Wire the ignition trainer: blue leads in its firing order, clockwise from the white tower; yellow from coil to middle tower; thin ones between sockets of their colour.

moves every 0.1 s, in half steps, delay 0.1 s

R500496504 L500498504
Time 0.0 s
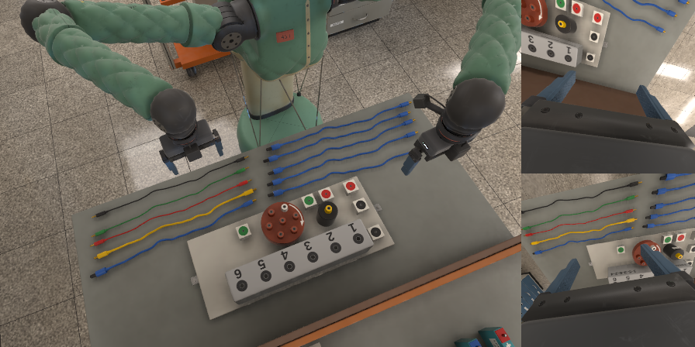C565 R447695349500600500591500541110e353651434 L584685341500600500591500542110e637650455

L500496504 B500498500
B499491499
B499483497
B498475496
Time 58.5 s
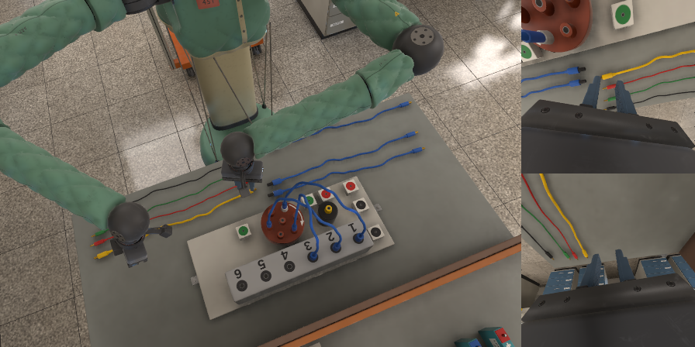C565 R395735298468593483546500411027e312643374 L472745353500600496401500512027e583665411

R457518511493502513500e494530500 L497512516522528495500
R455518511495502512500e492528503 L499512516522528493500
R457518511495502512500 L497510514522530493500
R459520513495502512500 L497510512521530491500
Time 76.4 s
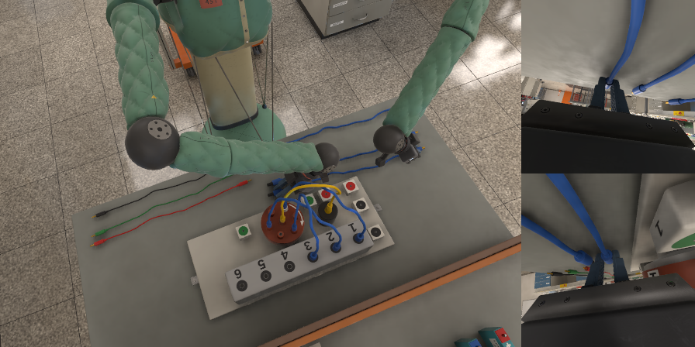C565 R495770358436574479531500405016e427662349 L617770395564573522468500595011e635663477

R461450513510488475500 L453452493490482527500
R451446515512484473500 L435454488488480527500
R443448514512482473500 L421462483488478527500
R439448512512482473500 L410468480486476527500
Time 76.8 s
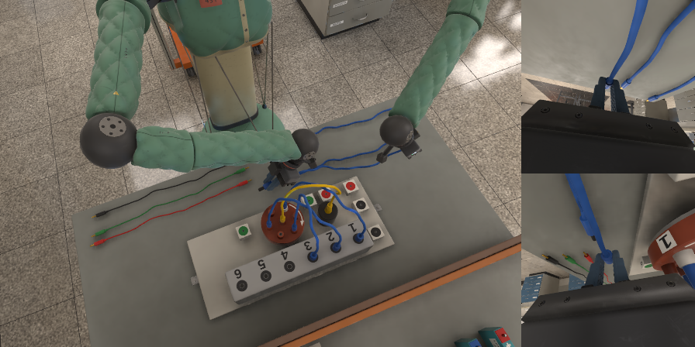C565 R487760361454586479541500409016e407654346 L605761393546586523455500589011e636661482

R439450510514482473500e380474506 L404472480486476525500e495504478
R442450506514480475500 L399474483484476525500e495506478
R442450500516480475500 L395474483482478525500e495510478
R445452494519480477500 L391478485482478525500e492510476
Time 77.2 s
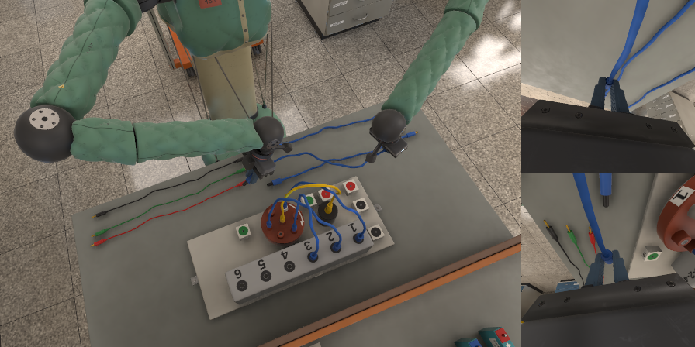C565 R474749362475595483555500416016e378646347 L584755389524595518440500580011e636661480

R451454485519482477500 L389478485481478523500
R458454477519482477500 L385478486479478523500
R464458468519484477500 L385480486477478522500
R475458462521488477500 L389480485475478522500
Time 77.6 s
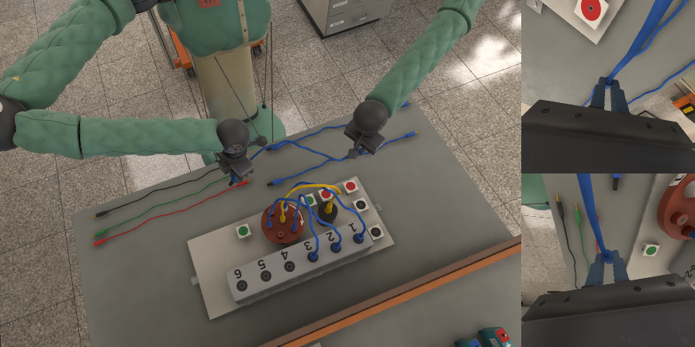C565 R464739358494600494566500425016e350645353 L560751385506600506427500569011e635663477

R483458453521488477500 L387480483475478522500e488520471
R491462451521490479500 L393480481475478520500e486514465
R498464444519492481500 L394480479475478518500e481516457
R508466439519496483500 L402480476475478516500
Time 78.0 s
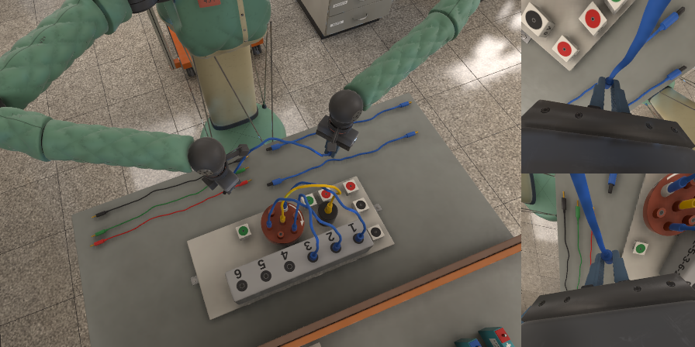C565 R461731348510599510572500430016e334648360 L536747381492599487417500555013e633666472

R517462431519498483500 L406476470473476514500
R527466428517500483500e529514484 L412478466473474514500
R535472430515504483500e539516479 L421478463475474512500
R543472427515506485500e550518475 L427474457475474510500
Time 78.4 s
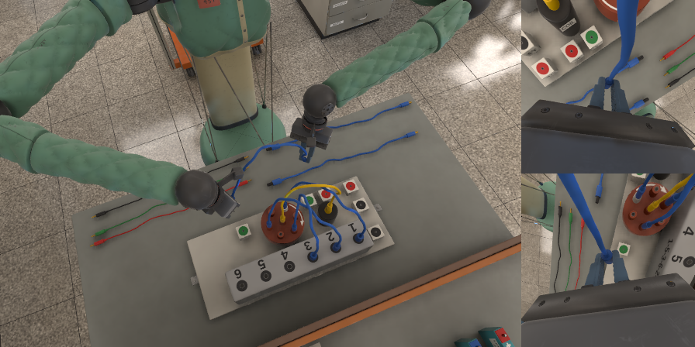C565 R466724332523594524573500431016e334651360 L516742373486593466408500539013e628671462

R549474427513508485500e558520472 L433474450474474508500
R557478424511510485500 L440476444474472508500
R565482422511512485500 L446476437474470506500
R571492423513514485500 L451480433476470504500e441530428
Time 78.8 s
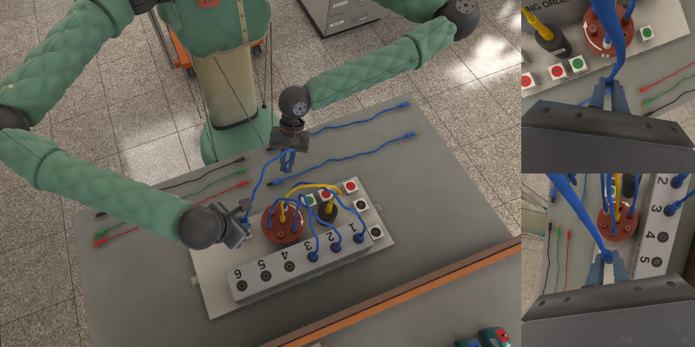C565 R477719314535588532568500427016e343654355 L502738361490584447402500519013e620677449

R575504427511514485500 L457484431476472502500e441528432
R580520435513514483500 L463492426478474501500e440532436
R579536445513512481500 L473500430482476499500e442532444
R568548461511508481500 L484506441486482499500e455528459
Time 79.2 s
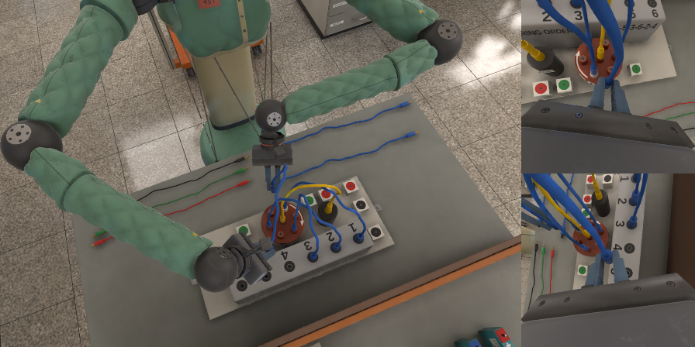C565 R493722298548579537561501420016e359661349 L493736345501575434400500498013e608683435

R551550481509504485500 L491512456490488499500e470522474
R536548496507502487500 L498516472494494500500
R524534502505500492500 L501510484496498500500
R512520505 L502504494
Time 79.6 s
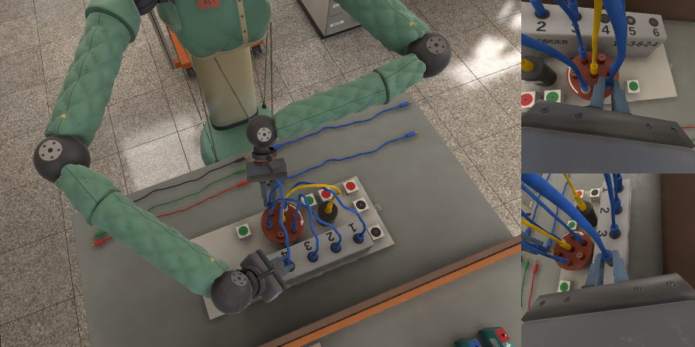C565 R503733293557571541559500419016e370673347 L491739335507570429401500490013e601687428

R504502504500500498500
R500498504
hold
hold
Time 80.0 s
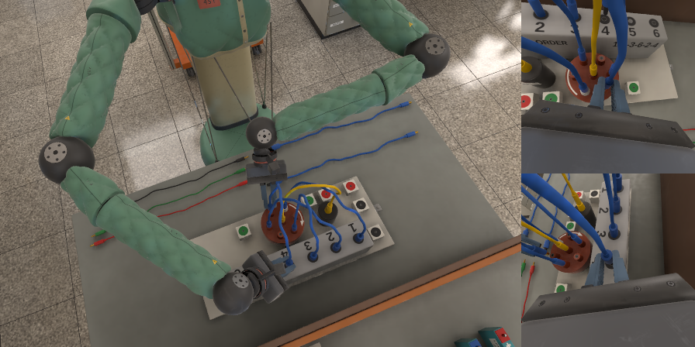C565 R504735294558570542559500419016e372676347 L491739334507570429401500490013e600688428

hold
R504496504 L502498504
R504496506 L504498504
hold
hold
